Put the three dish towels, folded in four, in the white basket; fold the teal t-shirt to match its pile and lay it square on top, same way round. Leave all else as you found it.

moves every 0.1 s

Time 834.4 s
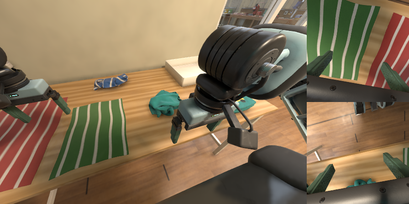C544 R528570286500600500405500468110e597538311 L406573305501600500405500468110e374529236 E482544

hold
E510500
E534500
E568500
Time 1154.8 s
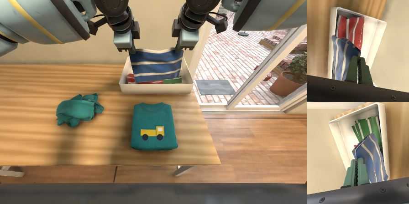C550 R524547358496582557501557418003e591506285 L477548358503582557500443582005e409520290 E500550

B501481500
B501482499
B501484499
B500485500
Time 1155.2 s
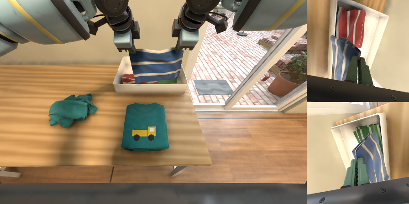C550 R524547358496582557501557418003e591506286 L477548358503582557500443582005e409520290 E500550

B500487500
B501488500
B501490500
B500491500
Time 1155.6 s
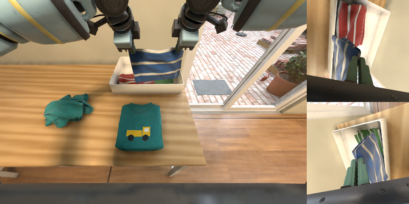C550 R524547358496582557501557418003e591506286 L477548358503582557500443582005e409520290 E500550

B500493500
B500495500
B500497500
B500498500
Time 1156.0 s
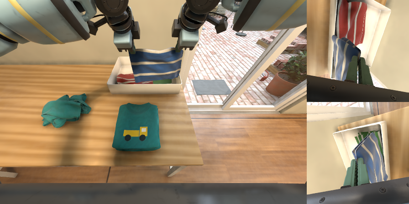C550 R524547358496582557501557418003e591506286 L477548358503582557500443582005e409520290 E500550

hold
hold
hold
R499501509502500500500 L499501509501500500500
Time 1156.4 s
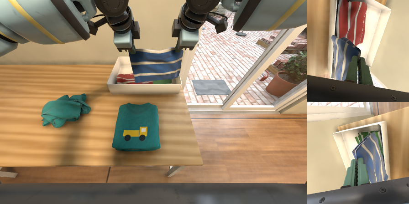C550 R524547358496582557501557418003e591506286 L477548358503582557500443582005e409520290 E500550

R499502519503500500500 L499501519503500500500
R499502527505500500500 L500502526505500500500
R499502530507500500500 L500502529507500500500
R499502532508500500500 L499502531507499500500
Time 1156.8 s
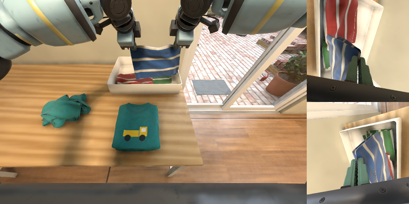C550 R524548370496577563501563422003e587509288 L476549370503577563499437577005e412522291 E500550

R498502534508500500500e487507507 L498502532507499500500
R498502535508500500500e485507507 L499502534508500500500
R498502535508500500500e485509507 L499502534508500500500
R499503534508499500500 L499503533507500500500
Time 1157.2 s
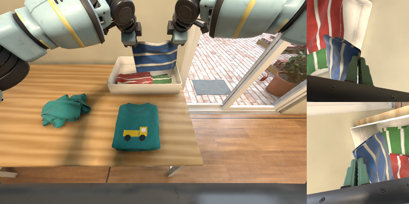C550 R523550385496570571501571430003e581513292 L475550384502570571499429570005e417525294 E500550

R499503532507499500500 L499503532507499500500
R499505530507500501500 L499505529507499500500
R498507527507500501500 L500507526507500500500e512506503
R499509524506500500500 L500508523506500500500
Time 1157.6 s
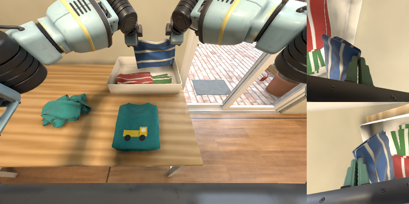C550 R522552398495563578501578437003e574519295 L475552397502563578499422563005e424528296 E500550

R500510521505500500500 L500510521505500500500
R500511519505500500500 L500512520504500500500
R500512519505500500500 L500512519504500500500
R500513518505500500500 L501512518505501500500
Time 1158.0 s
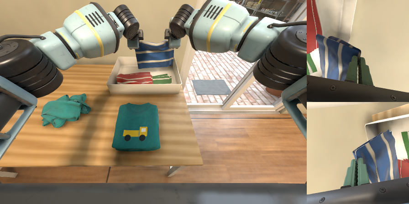C550 R522557405495558581501581442003e568525297 L474557404501559581499419559005e430532297 E500550

R500513517505500500500 L500513517505500500500
R500514514504500500500 L500514514504500500500
R500514511503500500500 L500514511503500500500
R500514507 L500515506
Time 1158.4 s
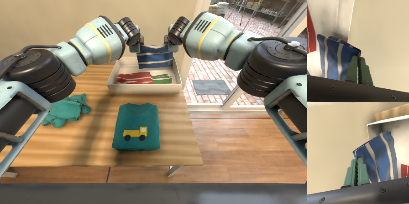C550 R522564412494553584501585447003e563532299 L474564411502554584499416554005e435537298 E500550

R500515502 L500516502
R500515497e504500500 L500515497
R500515492498500500500e508499500 L501514492498500499500
R500513489496500500500e509498500 L499513488496500500500
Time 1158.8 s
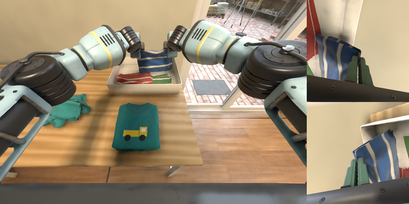C550 R522570410495555583501584445003e564533299 L474570409502555583499417555005e433540298 E500550

R500512487495500500500e510498500 L499512487495500500500
R501512485494500500500 L500512485494500500500e489499499
R500511485494500500500 L500511485494500500500e490497499
R500512485494500500500 L501512485494500500500
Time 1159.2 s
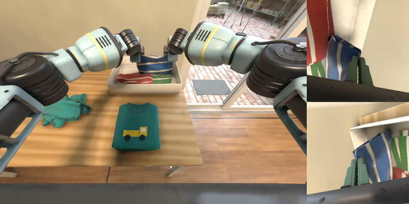C550 R522575404495562579501579438003e568532298 L474575403502562579499421562005e428540297 E500550

R500513485494500500500 L500514485494500500500
R500513486494500500500 L500513485494500500500
R500514486494500500500 L499513486494500500500
R500514486494500500500 L500513486494500500500
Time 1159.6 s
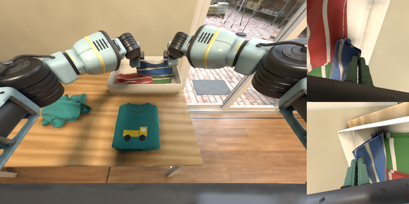C550 R522581397495568573501573432003e572532298 L474581396502569573499427569005e425541297 E500550

R500513486494500500500 L501513486494500500500
R501513486493500500500 L500513486493500500500
R500514486493500500500 L499514485493500500495
R500514485493500500500 L500514485493500500500
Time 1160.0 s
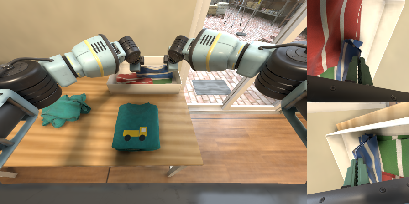C550 R522587391495575566501566425003e574533298 L474587390502575566499434575004e422543297 E500550

R500513485493500500500 L500514486493500500500
R501513486492500500500 L500513486493500500500
R500514486492500500500 L500513485493500500500
R500514485493500500500 L500513485492500500500
